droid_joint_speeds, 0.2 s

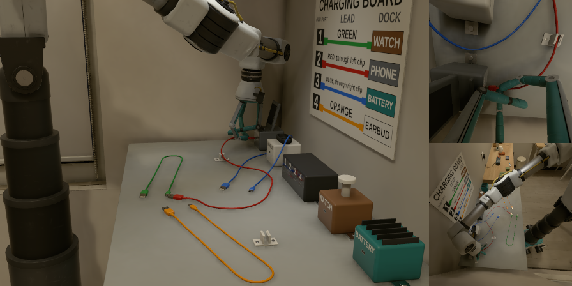R joints 58 1 -66 44 -125 81 76, 595 80 3, -4 4 -100, -78 62 6, 30, tips 0 53 154, 6 1 163, -4 0 163. Torso joints 448. Base. Camera -8 -1017 362, 40 88 -27, 91 -41 0

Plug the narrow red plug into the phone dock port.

[-0.02, 0.03, -0.01, 0.08, 0.00, 0.01, 0.04, 0.77, 0.000, 0.000, 0.000, 0.000, 0.000, 0.000, 0.000, 0.000, 0.000, 0.000, 0.000, 0.000, 0.00]
